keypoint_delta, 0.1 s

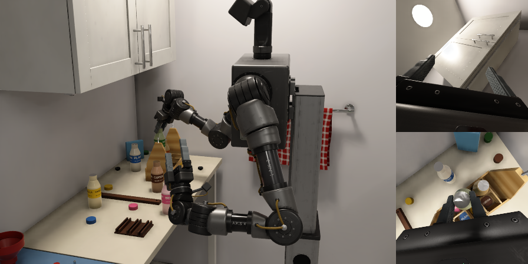R -202 598 2116, -40 86 31, 62 0 79, 32. L -78 444 1331, -14 -77 63, -44 62 65, 110. Base. Camera 824, 0 28 96, 100 1 0

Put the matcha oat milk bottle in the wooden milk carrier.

R502501501520500523482500475 L500500499 B500500500
